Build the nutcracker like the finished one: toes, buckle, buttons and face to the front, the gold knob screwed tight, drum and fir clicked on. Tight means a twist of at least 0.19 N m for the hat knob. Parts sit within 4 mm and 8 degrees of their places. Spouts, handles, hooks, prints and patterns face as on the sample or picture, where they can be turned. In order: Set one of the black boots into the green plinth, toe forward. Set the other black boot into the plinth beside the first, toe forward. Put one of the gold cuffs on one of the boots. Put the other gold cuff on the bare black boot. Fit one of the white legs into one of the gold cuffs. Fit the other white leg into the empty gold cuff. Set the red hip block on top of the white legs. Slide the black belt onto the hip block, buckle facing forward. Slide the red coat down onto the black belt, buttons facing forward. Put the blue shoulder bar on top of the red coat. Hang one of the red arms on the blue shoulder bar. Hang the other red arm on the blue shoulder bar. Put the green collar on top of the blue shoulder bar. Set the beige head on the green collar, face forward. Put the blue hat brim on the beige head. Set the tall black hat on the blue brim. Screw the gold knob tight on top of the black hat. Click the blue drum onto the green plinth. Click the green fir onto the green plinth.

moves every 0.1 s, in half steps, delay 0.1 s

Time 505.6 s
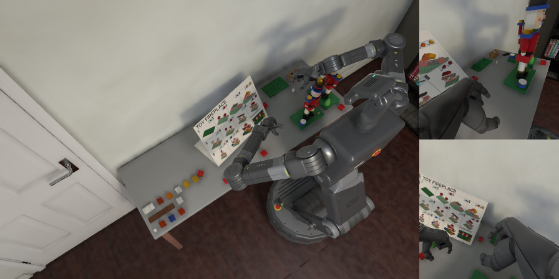C563 R584836486476594477431500572019t515523624i515571625m506544573r490540565l479539559e688794506 L560890455549587500498501400031t515485625i515422626m506456574r490460566l479460559e502827363

R454582434486514516500t500498500i500502500m499500501r500500501l500500501 L411462426499508502500
R459584434488514517500r500500501l500500501 L413466427499508502500
R465588436488512517500m500500502e458596480 L411472426499506502500
R468592439488512517500i499504501e466600470 L411478426499506502500
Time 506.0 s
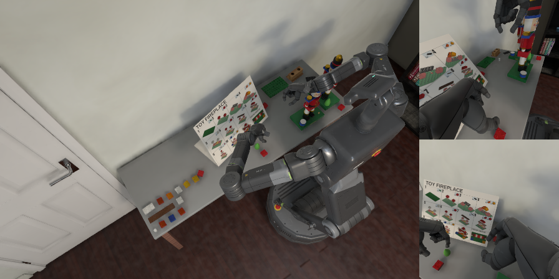C563 R574852473464589471437501578016t515525624i516569624m506543574r490540566l479539559e677810505 L542883441548588497493501400031t515485625i515422626m506456574r490460566l479460559e499814347

R468594443490512518500e470598463 L411482426499506502500
R465596448490512518500e473600455 L410486428497510501500
R461596453491510516500e473594449 L413486431498514499500
R455598458491510514500e472590444 L423488441499516497500
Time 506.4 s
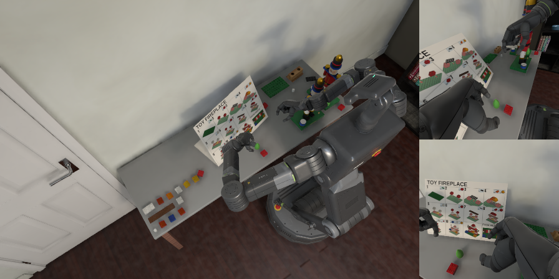C563 R566871461452581467444500583023t515520624i515573625m506543574r490540566l479539560e671829499 L524879426546588495489500401031t515485625i515422626m506456574r490460566l479460559e501805335

R451596463494508513500e469580441 L437488454499514496500
R449594470494506513500e467572441 L459492470499510497500
R447590476494506511500e465564442 L482492485500506500500
R451580484495506509500e465552448 L497496497
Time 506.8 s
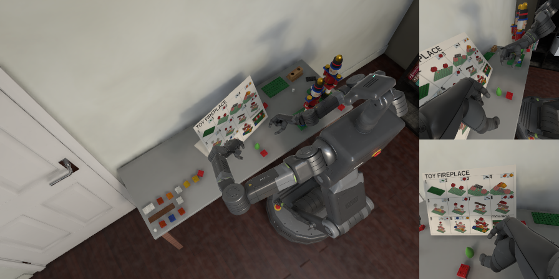C563 R556890453444575465448500585023t515520624i515573625m506543574r490540566l479539560e665845487 L511877416548587491480500402031t515485625i515422626m506456574r490460566l479460559e502801332

R458562488497504508500e466538455
R470540494e477522469
R485520499e487510483
Re495504496
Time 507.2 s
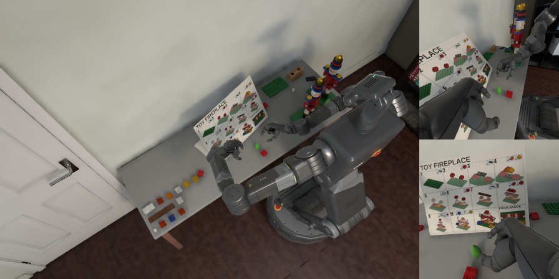C563 R548903450439571465450500587023t515520624i515573625m506543574r490540566l479539560e659853479 L511877415547588490479500402031t515485625i515422626m506456574r490460566l479460559e502801332

hold
hold
R502496501
hold
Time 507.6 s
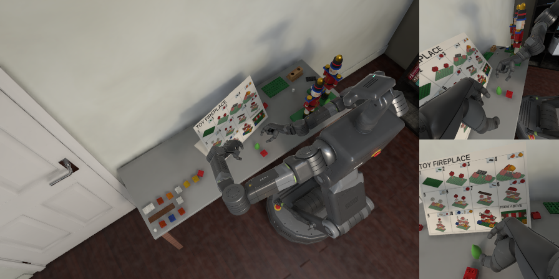C563 R547904450439571465450500587023t515520624i515573625m506543574r490540566l479539560e659854478 L511877415547588490479500402031t515485625i515422626m506456574r490460566l479460559e502802332

R501498503499500502500 L504498501
R503498503 L506500502
R505498504
hold
hold
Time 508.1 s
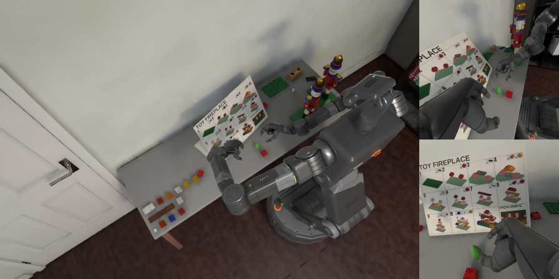C563 R547903450439571465450500587023t515520624i515573625m506543574r490540566l479539560e659854478 L511877415547588490479500402031t515485625i515422626m506456574r490460566l479460559e502802332

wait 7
R502500501
hold
hold
hold
R479524487
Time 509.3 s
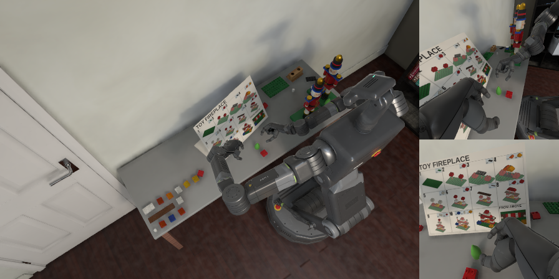C563 R547904450439571465450500587023t515520624i515573625m506543574r490540566l479539560e659854478 L511877415547588490479500402031t515485625i515422626m506456574r490460566l479460559e502802332

R459546476e453520459
R453554472e446522453
R465538480500502500500t500503500i500497500e459514465 L500498500
R479526487t500505500i500495500
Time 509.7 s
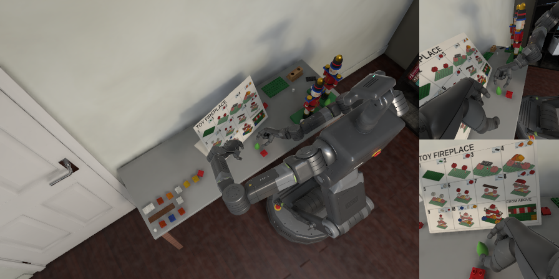C563 R540912446439571465450500587023t515520624i515573625m506543574r490540566l479539560e653857472 L511877415547588490479500402031t515485625i515422626m506456574r490460566l479460559e502801332

R490516492i500495500
R495508496t500504500i500494500
R496504499t500504500i500494500
Ri500494500
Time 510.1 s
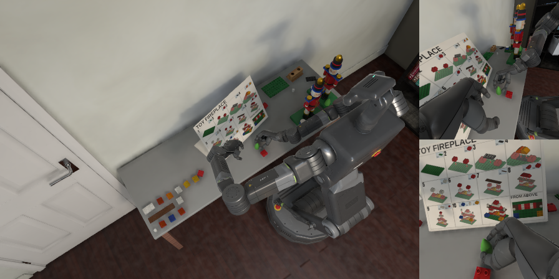C563 R538915445438571465451500587015t515525624i515567626m506543574r490540566l479539560e649858469 L511877415547588490479500402031t515485625i515422626m506456574r490460566l479460559e502802332

Rt500504500i500494500
Rt499500500i500498500
Rt500508498i501491497m500500499r500500499l500500499
Rt501516495i502484494m500500497r500500497l500500497
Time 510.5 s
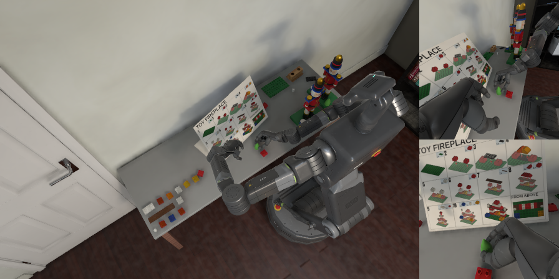C563 R537915445438571465451500587012t515527625i515564626m506543574r490540566l479539560e649859468 L511877415547588490479500402031t515485625i515422626m506456574r490460566l479460559e502802332

Rt502521493i503480492l501500497
R502498501t502521493m500500497r500500497
Rt502521493i504480492m500500497r500500497l501501497
Rm500500497
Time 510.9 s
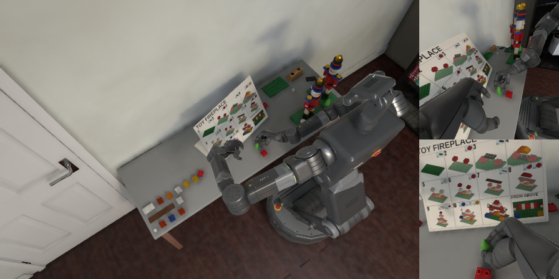C563 R537915445438571465451500587009t515529624i515562625m506544571r490540563l479539557e649859468 L511877415547588490479500402031t515485625i515422626m506456574r490460566l479460559e502802332

Rt501513497i502487496m500500497r500500497
Rt501512497i500488496m500500497r500500497l500500498
Rm500500497l500500498
Rm500500497r500501497l500500498
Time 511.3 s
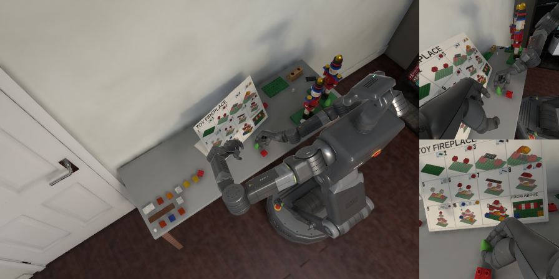C563 R537915445438571465451500587010t515528624i515562625m506544567r490540559l479540554e649859468 L511877415547588490479500402031t515485625i515422626m506456574r490460566l479460559e502802332

hold
R504494501m500500497l500501498
R515478505500498500500
R532460511501496498500m500501498r499501499
R565456520501492498500e556476552
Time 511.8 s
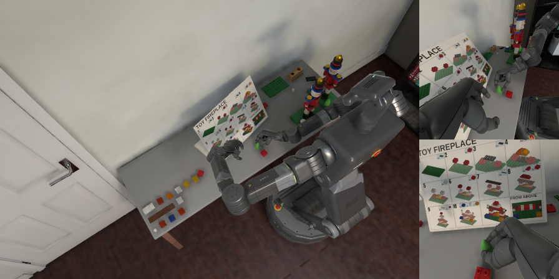C563 R539913445439571465450500587010t515528624i515562625m507544563r490541557l478541551e650858469 L511877415547588490479500402031t515485625i515422626m506456574r490460566l479460559e502802332

R595466525501490498500e582472557
R615478530500490500500t502516495i502486495r500502499l500501500e605472552
R621484528499492504500t502519494i503483494e616474537
R624486526496494507500t502521493i503480493e626474521
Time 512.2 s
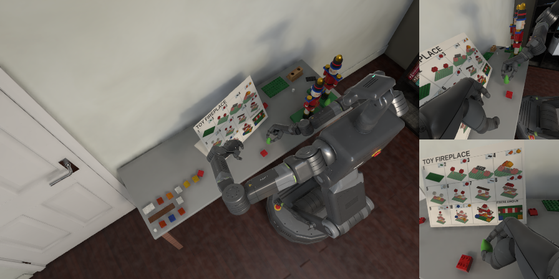C563 R557906450441572462445500584010t515529624i515562625m507545563r490543556l478542551e665853479 L511877416547588490479500402031t515485625i515422626m506456574r490460566l479460559e502802332

R623484522492498510500t503524492i504478491e633474506
R624480520492504512500t503526491i505475490e637474488
R627480519491510514500t503527490i505474489e638470472
R625482518492514512500e633464462
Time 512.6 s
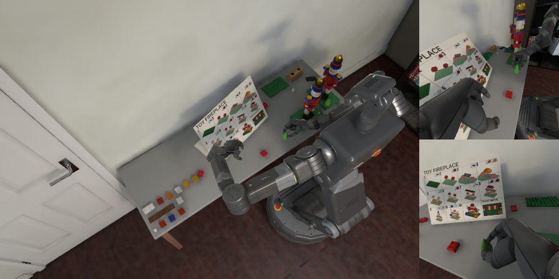C563 R581903455437566459446500584009t515529624i515561625m507545563r490543556l478542551e691848482 L511877415547588490479500402031t515485625i515422626m506456574r490460566l479460559e502802332

R627486523495518509500e625458455
R624492526499522504500e609452458
R622496532500526500500e594444466
R617502541502530494500
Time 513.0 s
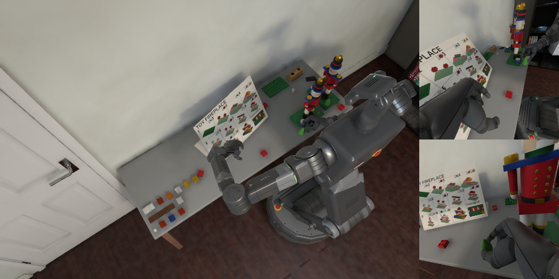C563 R605900459429562467457500590009t515530624i515561625m507545563r490543556l478542551e715840474 L511877415547588490479500402031t515485625i515422626m506456574r490460566l479460559e502802332

R609506553503532491500
R596508572504536489500
R580508588502536488500
R561508600501534490500
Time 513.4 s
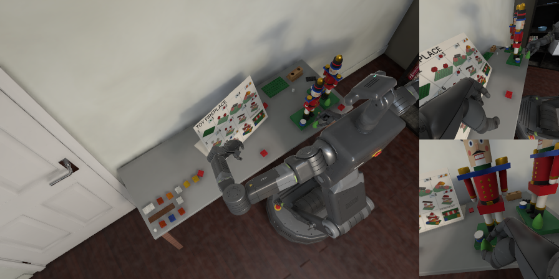C563 R626902471428567484478500598009t515530624i515561625m507545563r490543556l478542551e728829470 L511877415547588490479500402031t515485625i515422626m506456574r490460566l479460559e502802332

R546504604501532492500t502519494i503481493e504474514
R529502592501526496500t501511497i502489496e497484516
R518500573501520498500
R507500542i502488496
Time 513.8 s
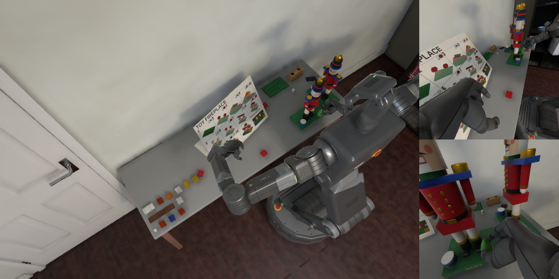C563 R634903491429570499498500600009t515529624i515562625m507545563r490543556l478542551e730823472 L511877415547588490479500402031t515485625i515422626m506456574r490460566l479460559e502802332

R503500518501504498500
hold
hold
hold
hold
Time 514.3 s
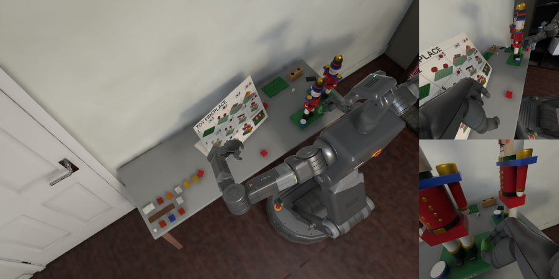C563 R635903494429571501501499600010t515529624i515562625m507545563r490543556l478542551e729822473 L511877415547588490479500402031t515485625i515422626m506456574r490460566l479460559e502802332

hold
R498500499
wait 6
R499506502502500501500
R501510504505500504500
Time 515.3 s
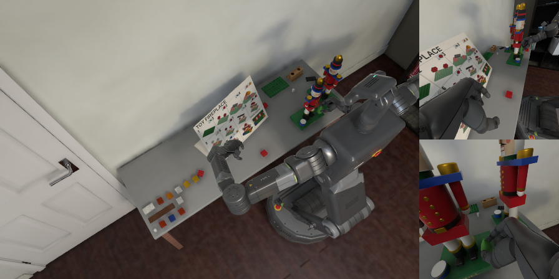C563 R634903494429571501501499600010t515529624i515562625m507545563r490543556l478542551e729823473 L511877415547588490479500402031t515485625i515422626m506456574r490460566l479460559e502802332

R501514504
R501512503
R499512502
R500512500
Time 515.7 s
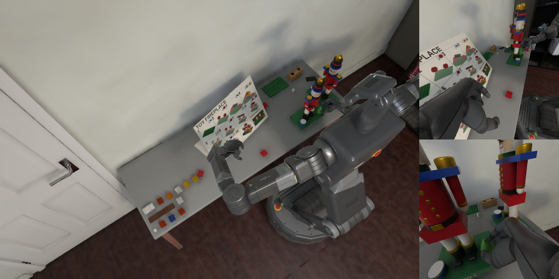C563 R634905495428570503501497600010t515529624i515562625m507545563r490543556l478542551e729825472 L511877415547588490479500402031t515485625i515422626m506456574r490460566l479460559e502802332

R500512500
R500510500
R499506502
hold
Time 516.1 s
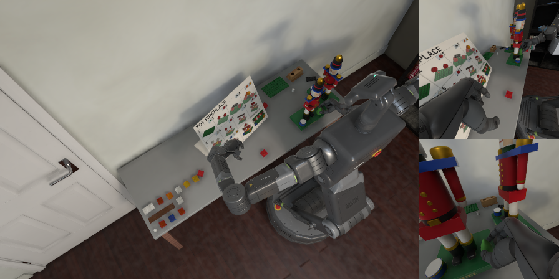C563 R634908494428570502501497600010t515529624i515562625m507545563r490543556l478542551e728827472 L511877415547588490479500402031t515485625i515422626m506456574r490460566l479460559e502802332

hold
hold
R502504501
R502510501
R500514500
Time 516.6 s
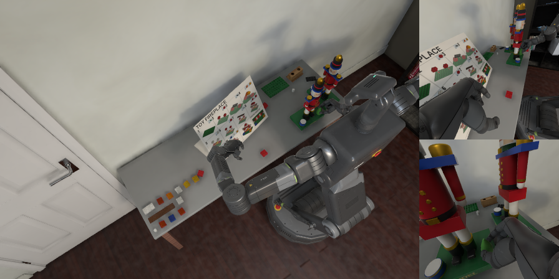C563 R634908495428570503501497600010t515529624i515562625m507545563r490543556l478542551e728827472 L511877415547588490479500402031t515485625i515422626m506456574r490460566l479460559e502802332

R499516502
R500518500t500515495i502485495
R498518499t500519494i503483494e497516489
R498518499499500497500t499522493i503481493
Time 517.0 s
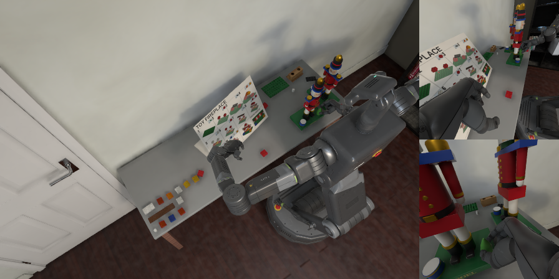C563 R635909495428569503501496600010t518528624i516562625m507545563r490543556l478542551e728828471 L511877415547588490479500402031t515485625i515422626m506456574r490460566l479460559e502802332

Rt500523492i504477491
R497510501t500526491i504475490
R498506499t500527490i504474488
R497504501
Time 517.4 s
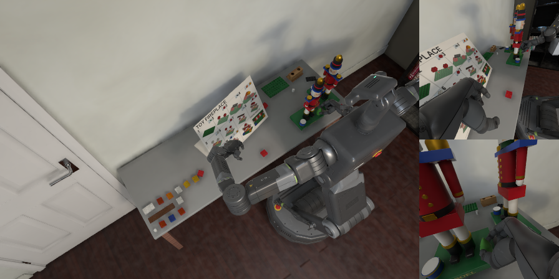C563 R635910495428569503501496600009t519529624i517561625m507545563r490543556l478542551e728828470 L511877415547588490479500402031t515485625i515422626m506456574r490460566l479460559e502802332

R498506499i505474489
hold
hold
R498500499
R498494499
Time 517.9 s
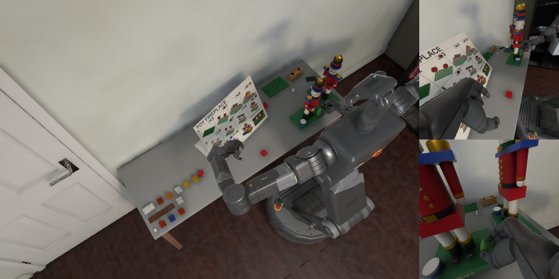C563 R634909495428570503501496600009t517529624i516561625m507545563r490543556l478542551e728828471 L511877415547588490479500402031t515485625i515422626m506456574r490460566l479460559e502801332

hold
hold
hold
Rt502521493i504480492
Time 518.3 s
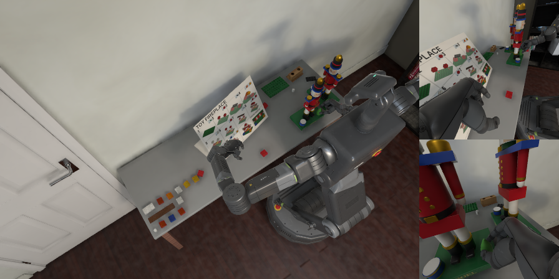C563 R634909495429570503501497600009t516529624i515561625m507545563r490543556l478542551e728828471 L511877415547588490479500402031t515485625i515422626m506456574r490460566l479460559e502801332

R497498501t501507498i501493498
Rt500499500i500501500
Rt500499500i499501500
Rt500498500i500501500
Rt500498500i500502500
Rt500495500i500506500m500500502r500499501l500499501
Rt500494500i500508500r500499502
R513490500t500497500m500499507r500498506l501498505
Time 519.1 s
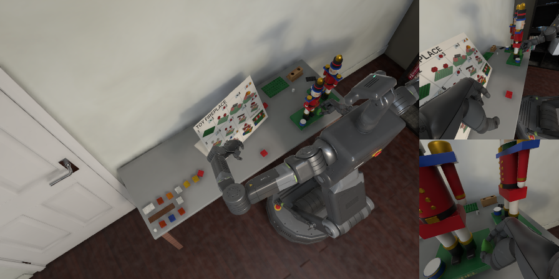C563 R634909495429570503501497600015t516525624i515565625m507545563r490543556l478542551e728828471 L511877415547588490479500402031t515485625i515422626m506456574r490460566l479460559e502801332

R536468499m500500506r500499504l501499503e527460494
R551452498m500500506r500498507l501498506e545444479
R549452497m500500505e545446473
R542458499m500499504r500499505l500499504e538456468
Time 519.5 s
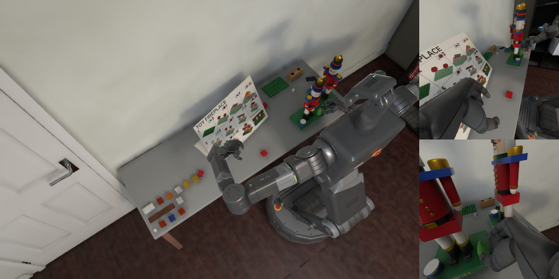C563 R639904495429570503501497600021t515522624i515572625m507544570r490541561l478540555e733822469 L511877415547588490479500402031t515485625i515422626m506456574r490460566l479460559e502802332

R538462500m500500502r500500502e534460467
R536464499m500500501e531464464
R534468501e529468463
R523478501e520478473
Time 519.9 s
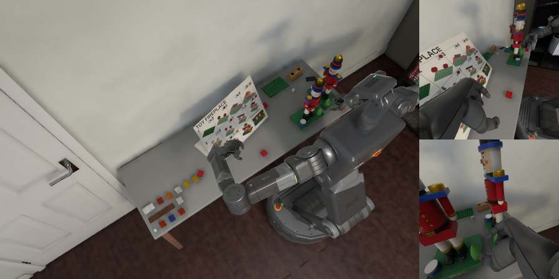C563 R647896494429570502501497600021t515522624i515572625m507544573r490540566l478539559e740813463 L511877415547588490479500402031t515485625i515422626m506456574r490460566l479460559e502802332

R512488502e509490486
hold
hold
hold
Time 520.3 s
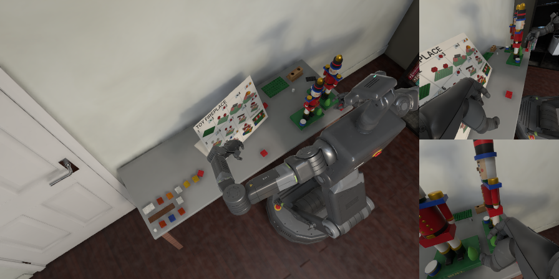C563 R651893494429570503501497600021t515522624i515572625m507544574r490540566l478539559e742810459 L511877415547588490479500402031t515485625i515422626m506456574r490460566l479460559e502802332

hold
R499500502
hold
hold
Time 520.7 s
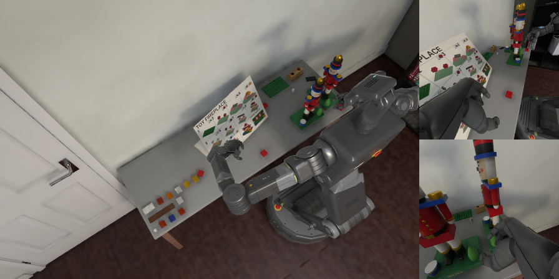C563 R650893494429570503501497600021t515522624i515572625m507544574r490540566l478539559e742810459 L511877415547588490479500402031t515485625i515422626m506456574r490460566l479460559e502802332

hold
hold
hold
hold
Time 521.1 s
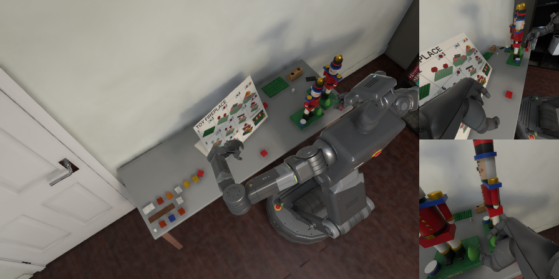C563 R650893494429570503501497600021t515522624i515572625m507544574r490540566l478539559e742810459 L511877415547588490479500402031t515485625i515422626m506456574r490460566l479460559e502802332

done
